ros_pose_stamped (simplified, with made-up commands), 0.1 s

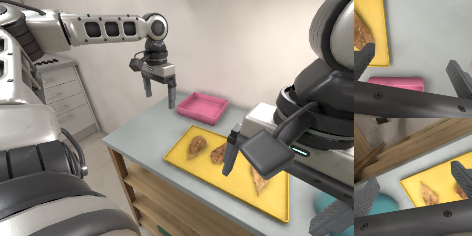R 276 46 1053, 0 0 -100, 0 100 0, 110. L 384 415 1033, 0 0 -100, 0 100 0, 110. Base. Head 44 35. Camera 104 61 1262, 59 57 -57, 69 -72 0
right_pose: {position: {x: 0.2760, y: 0.0455, z: 1.0525}, orientation: {x: 0.000, y: -1.000, z: 0.000, w: 0.000}}
right_gripper: {position: 0.1100}
left_pose: {position: {x: 0.3842, y: 0.4147, z: 1.0326}, orientation: {x: -0.001, y: 1.000, z: 0.000, w: 0.002}}
left_gripper: {position: 0.1100}
base: {forward: 0.0000, left: 0.0000, turn_left: 0.000}
head: {pan: 0.767, tilt: 0.606}

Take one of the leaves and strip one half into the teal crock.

right_pose: {position: {x: 0.2758, y: 0.0454, z: 1.0526}, orientation: {x: 0.000, y: -1.000, z: 0.000, w: 0.000}}
left_pose: {position: {x: 0.3842, y: 0.4147, z: 1.0327}, orientation: {x: -0.001, y: 1.000, z: 0.001, w: 0.001}}
base: {forward: 0.0098, left: 0.0009, turn_left: 0.061}
